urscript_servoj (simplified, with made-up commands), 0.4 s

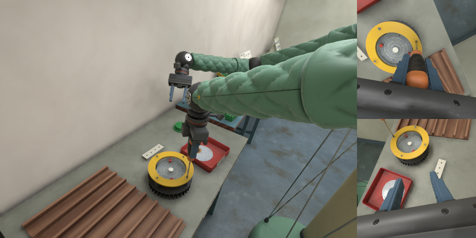R joints 43 45 -43 91 96 -72 -57, 834 -241 265, 7 71 -70, 99 -10 0, 50. L joints 96 28 -120 99 91 -62 -97, 768 63 223, 0 1 -100, -23 97 1, 27. Torso joints 885. Base. Camera 841 551 658, -2 -85 -53, -100 -3 9
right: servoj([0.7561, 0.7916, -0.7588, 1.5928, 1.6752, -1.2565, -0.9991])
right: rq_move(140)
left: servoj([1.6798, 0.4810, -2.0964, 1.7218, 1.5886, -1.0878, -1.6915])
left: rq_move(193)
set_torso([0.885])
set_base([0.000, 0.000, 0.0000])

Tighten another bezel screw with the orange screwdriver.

left: servoj([1.6773, 0.4837, -2.0928, 1.7212, 1.5885, -1.0898, -2.5164])
left: rq_move(254)
